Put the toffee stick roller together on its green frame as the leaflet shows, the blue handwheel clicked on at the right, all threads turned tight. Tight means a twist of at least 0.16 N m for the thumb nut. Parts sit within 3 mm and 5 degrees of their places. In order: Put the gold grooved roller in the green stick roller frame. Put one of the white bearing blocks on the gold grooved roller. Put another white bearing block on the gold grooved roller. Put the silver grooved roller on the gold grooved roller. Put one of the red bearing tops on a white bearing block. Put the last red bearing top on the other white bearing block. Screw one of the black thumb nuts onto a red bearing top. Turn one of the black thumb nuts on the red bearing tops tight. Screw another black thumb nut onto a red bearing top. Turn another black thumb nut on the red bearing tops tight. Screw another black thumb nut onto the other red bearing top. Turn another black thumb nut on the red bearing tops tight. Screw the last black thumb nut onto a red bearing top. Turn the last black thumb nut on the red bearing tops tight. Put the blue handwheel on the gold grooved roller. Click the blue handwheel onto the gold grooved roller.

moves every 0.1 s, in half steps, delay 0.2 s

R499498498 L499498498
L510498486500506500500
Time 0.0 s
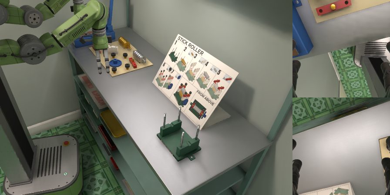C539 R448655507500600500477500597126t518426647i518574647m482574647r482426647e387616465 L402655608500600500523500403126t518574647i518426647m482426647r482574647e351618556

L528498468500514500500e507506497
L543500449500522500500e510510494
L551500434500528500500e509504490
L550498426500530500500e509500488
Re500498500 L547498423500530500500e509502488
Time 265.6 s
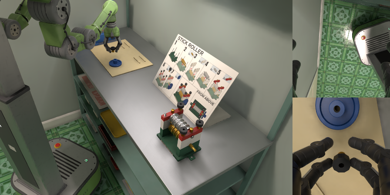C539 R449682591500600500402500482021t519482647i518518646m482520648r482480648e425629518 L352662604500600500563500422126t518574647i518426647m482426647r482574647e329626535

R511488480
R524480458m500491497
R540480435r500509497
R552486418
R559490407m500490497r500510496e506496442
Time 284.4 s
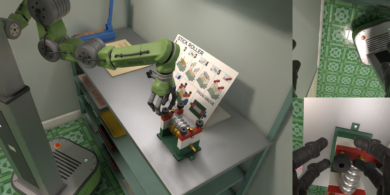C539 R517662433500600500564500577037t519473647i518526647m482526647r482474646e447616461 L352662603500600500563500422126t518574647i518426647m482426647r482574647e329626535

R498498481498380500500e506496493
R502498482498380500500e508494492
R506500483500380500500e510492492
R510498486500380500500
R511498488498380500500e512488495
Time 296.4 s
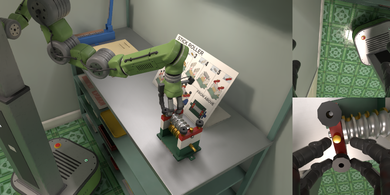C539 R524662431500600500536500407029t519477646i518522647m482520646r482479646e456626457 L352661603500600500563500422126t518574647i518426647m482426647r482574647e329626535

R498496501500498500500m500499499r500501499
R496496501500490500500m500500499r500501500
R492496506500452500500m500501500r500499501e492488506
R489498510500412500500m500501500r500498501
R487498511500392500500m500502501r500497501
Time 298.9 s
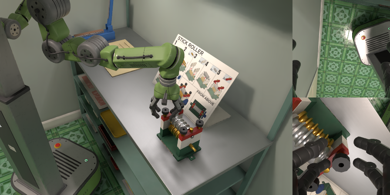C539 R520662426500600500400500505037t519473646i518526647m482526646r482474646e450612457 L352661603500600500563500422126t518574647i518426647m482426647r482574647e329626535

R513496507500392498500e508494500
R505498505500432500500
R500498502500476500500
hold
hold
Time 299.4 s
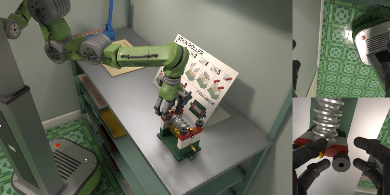C539 R523662427499600500429500429037t519473646i518526647m482526646r482474646e453610457 L352662603500600500563500422126t518574647i518426647m482426647r482574647e329626535

R498498500t500502500i500497500m500498500r500502500
Rt500508500i500492500m500492500r500508500
Rt500503499i500495499m500496499r500504499
R498498500500502498500t500514495i500479492m500479493r500521493
Rt500503500i500497500m500497500r500499500
R496498499500510500500i500499502m500502501r500498501
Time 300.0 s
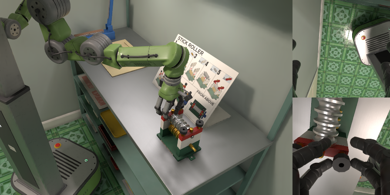C539 R523662427500600500429500430026t519478646i518520646m482522646r482479646e453610457 L352662603500600500563500422126t518574647i518426647m482426647r482574647e329626535

R491496496500548500500t500499503i500505504
R485498492500592500500t500505499i500492498m500489497r500512497
R481500491500614500500t500519491i500472485m500469486r500530486
R481500495500618500500t500528484i500460473m500456474r500544474
R479498501500620500500t500518489i500473482m500462478r500538478
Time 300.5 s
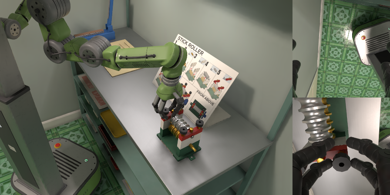C539 R521662426500600500405500469010t519486645i518512645m482521646r482479646e452612457 L352662603500600500563500422126t518574647i518426647m482426647r482574647e329626535

R479498503500620500500t500509495i500487492m500469485r500530485
R482498508500620500500t500502498i500496498m500479491r500521491
R483498510502620500500t500495501i500505502m500488496r500511496
R487498513502618500500t500490503i500514505m500497499r500503499e495514505
R490498516502618500500t500491503i500513505e494502507
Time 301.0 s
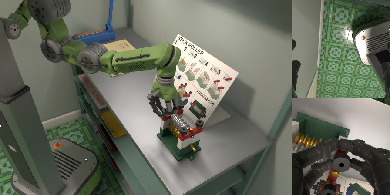C539 R517662427501600499430501572000t519491642i518502640m482519646r482480646e449620457 L352661603500600500563500422126t518574647i518426647m482426647r482574647e329626535

R496498518500620500500t500498501i500503502m500490497r500510497e496498509
R498498518500620500500t500514494i500482491m500474489r500526489e498498508
R502498517502620500500t500527486i500465477m500459476r500541476e503500505
R507498514502620500500t500527484i500465474m500454470r500546470e505500503
R509496512500620500500t500517490i500477484m500459475r500542475e508498502
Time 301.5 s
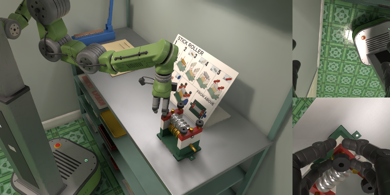C539 R516662431500600499533500594000t519490642i518504641m482519646r482480646e447622460 L352661603500600500563500422126t518574647i518426647m482426647r482574647e329626535

R512496511500620500500t500510494i500485491m500466482r500534482e510498502
R515496506500620498500t500504498i500494497m500475489r500525489e513498499
R514496503500616498500t500497501i500503502m500484495r500516495e515498497
R510496500500594498500t500490503i500512505m500494498r500506498e511498496
R509498498500570498500t500489503i500515506m500497499r500503499e507500496
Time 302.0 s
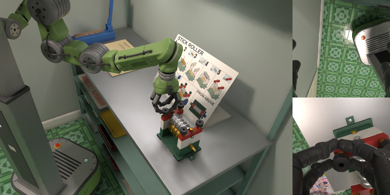C539 R520662434500600500599500513000t519491642i518502639m482519646r482481646e450621460 L352661603500600500563500422126t518574647i518426647m482426647r482574647e329626535

R507498497500558500500t500496501i500506503m500491497r500509497
R505498497500556500500t500512495i500485492m500475489r500526489
R505498495500556498500t500526486i500466477m500459476r500541476e507502497
R503498495500556498500t500527484i500464473m500454469r500547469
R503498497500556500500t500518490i500476484m500457473r500544473
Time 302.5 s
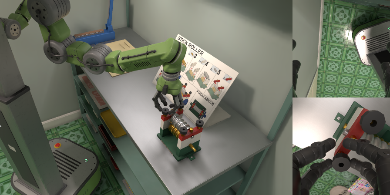C539 R522662434500600500587500451000t519489642i518505641m482519646r482480646e453622459 L352662603500600500563500422126t518574647i518426647m482426647r482574647e329626535

R505496497500554500500t500511495i500485492m500465481r500536481
R504496501500534498500t500505498i500493497m500474488r500528488
Rt500498500i500502501m500483493r500519493
Rt500491503i500511505m500492498r500509498
R501498502t500488504i500516506m500498499r500503499
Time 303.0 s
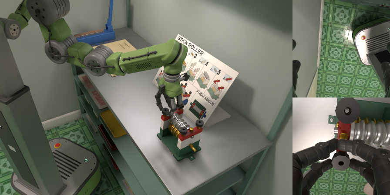C539 R523662432500600500561500421000t519491641i518502639m482518646r482480646e455623458 L352661603500600500563500422126t518574647i518426647m482426647r482574647e329626535

Rt500496502i500506503m500490497r500511497
R500498502500500500500t500514494i500483491m500472487r500529487
Rt500529484i500463475m500457473r500545472
Rt500527484i500465474m500454469r500547468
Rt500517490i500477484m500457473r500543473
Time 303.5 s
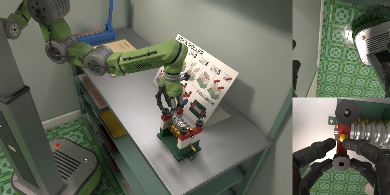C539 R523662432500600500560500420000t519490641i518504640m482519646r482480646e455623458 L352661603500600500563500422126t518574647i518426647m482426647r482574647e329626535

Rt500511494i500485491m500464480r500537480
Rt500507496i500490494m500468484r500533484
Rt500495501i500506502m500484493r500517493
Rt500482505i500524508m500502500r500499500
Rt500478505i500529508m500508501r500493500
R498498501500494500500t500483504i500523506m500508501r500493500
R498498501500490500500t500494502i500511502m500508501r500493501
R493498504500460500500m500503501r500497501
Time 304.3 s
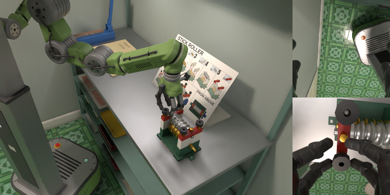C539 R524662433500600500560500420026t519477645i518519645m482522646r482478646e455623458 L352661603500600500563500422126t518574647i518426647m482426647r482574647e329626535

R486498507500416500500t499502500i500499500m500500501r500500501
R486498507500420500500i500499500m500499500r500501500
R493498503500460500500
R498498500500490500500t500501500i500499499m500499499
R498500500i500499500
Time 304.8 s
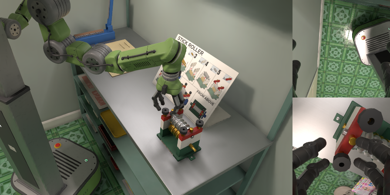C539 R522662434500600500589500455041t518471646i518529647m482527647r482473647e453621459 L352662603500600500563500422126t518574647i518426647m482426647r482574647e329626535

Rt500499501m500499500r500501500
Rt500504500i500495500m500494500r500507500
Rt500511500i500488500m500490500r500511500
Rt500512500m500495500r500506500
R496498499500502500500t500505500i500495500m500495500
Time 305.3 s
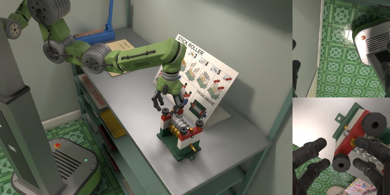C539 R522662434500600500591500459039t518472647i518527647m482525647r482475647e453621459 L352661603500600500563500422126t518574647i518426647m482426647r482574647e329626535

Ri500499499m500497499r500504498
Rt500504498i500492497m500488497r500512496
R500498498500514500500t500512495i500483493m500479492r500521492
R503498497500536500500t500519491i500474487m500470485r500531485
R503498495500550498500t500517492i500476487m500466483r500535483e507502496
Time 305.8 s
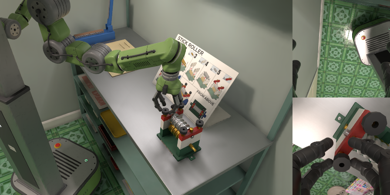C539 R522662434500600500591500459019t518482646i518517646m482521647r482480647e453621459 L352662603500600500563500422126t518574647i518426647m482426647r482574647e329626535

R504498493500556498500t500508496i500487493m500470485r500532485
R504498493500558500500t500501499i500498499m500479491r500522491
R504498493500558500500t500494502i500507503m500489496r500513496
R505498497500542498500t500490503i500513505m500496499r500507498
R504498501500520498500
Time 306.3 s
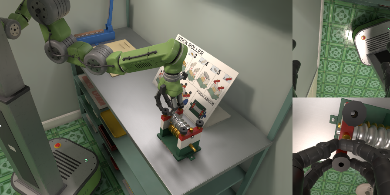C539 R523662432500600500565500424000t518492642i518503640m482519646r482480647e455622458 L352662603500600500563500422126t518574647i518426647m482426647r482574647e329626535

Rt500502499i500498499m500486495r500517494
Rt500514494i500482491m500473488r500529487
Rt500523488i500468481m500461478r500541477
Rt500516492i500476487m500462479
Rt500480505i500518506m500504499r500497499
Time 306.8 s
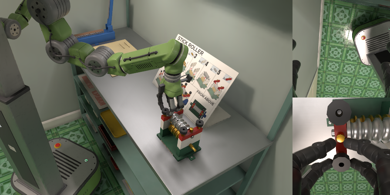C539 R524662432500600500550500413003t518489643i518508642m482519646r482480647e455624458 L352662603500600500563500422126t518574647i518426647m482426647r482574647e329626535

Ri500518507m500511500r500488500
Ri500517506m500511499
Ri500516503m500512499r500487500
Ri500511501m500505500r500496500
Rm500500501r500501500
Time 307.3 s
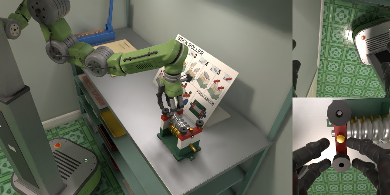C539 R524662432500600500550500413027t518474646i518517646m482526646r482473646e455624458 L352661603500600500563500422126t518574647i518426647m482426647r482574647e329626535

Rm500497501r500504500
Rm500496501r500504500
hold
hold
R498494500t500499500i500501500m500501500r500499500
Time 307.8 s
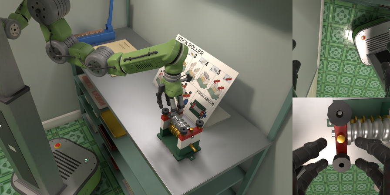C539 R524662432500600500550500413040t518472646i518528647m482529646r482471646e455624458 L352662603500600500563500422126t518574647i518426647m482426647r482574647e329626535

R498472508t500493500i500507500m500507500r500493500
R497452522t500488500i500512500m500512500r500488500
R495452554t500484500i500516500m500516500r500484500
R496462587t500482500i500518500m500518500r500482500
R498474604t500484500i500517500m500517500r500483500
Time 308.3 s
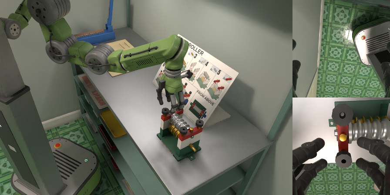C539 R524657434501600500550500413051t518466646i518533647m482533646r482467646e455620459 L352661603500600500563500422126t518574647i518426647m482426647r482574647e329626535

R499484609500498502500
R499492609502494500500
R497494608502492500500
R493496607502490499500
R489498606502486499500
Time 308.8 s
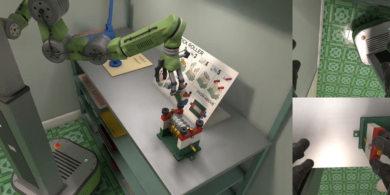C539 R524651461501600499552499414092t518446646i518554647m482554647r482446647e453617470 L352662604500600500563500422126t518574647i518426647m482426647r482574647e329626535

R481500606502480499500
R473502605502474499500
R466506601505466497500
R456512599507460497500
R449516593507452497500
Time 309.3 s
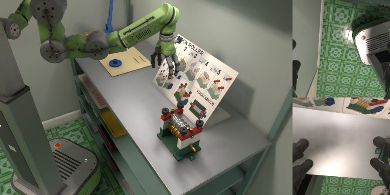C539 R521651490502600500565499424093t518445646i518555647m482555647r482446647e449618480 L352662603500600500563500422126t518574647i518426647m482426647r482574647e329626535

R442518589507442496500
R437520582509432496500e460520511
R437520574511428498500e463514508
R441518566510426500500e472510506
R447520559510424500500e480506506
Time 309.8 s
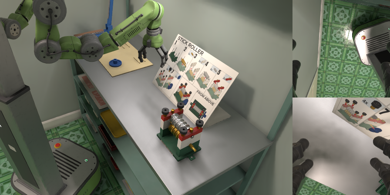C539 R508656516504600507593499463093t518445646i518555647m482555647r482445647e439624486 L352662603500600500563500422126t518574647i518426647m482426647r482574647e329626535

R453518552510424502500e486500505
R458516548510424502500
R461514544511424505500
R461512542509424506500
R464510541509424506500
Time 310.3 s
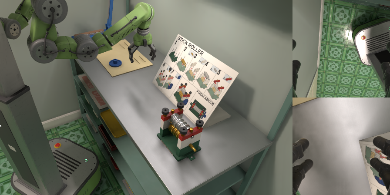C539 R494661532495599515595500533093t518445646i518555647m482555647r482445647e434625487 L352662604500600500563500422126t518574647i518426647m482426647r482574647e329625535

R466510539508424508500
R471510536506426508500
R471510534506426508500
R471508534504424509500
R471508534502424509500
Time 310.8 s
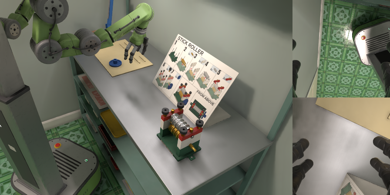C539 R484664543478597512550501586093t518445646i518555647m482555647r482445647e436620492 L352662604500600500563500422126t518574647i518426647m482426647r482574647e328625535

R474508533502426509500
R474508531500424510500e520478548
R475506529498424510500e516484553
R475506529498426508500e510482554 Le500502502
R475506529496424507500e504484554
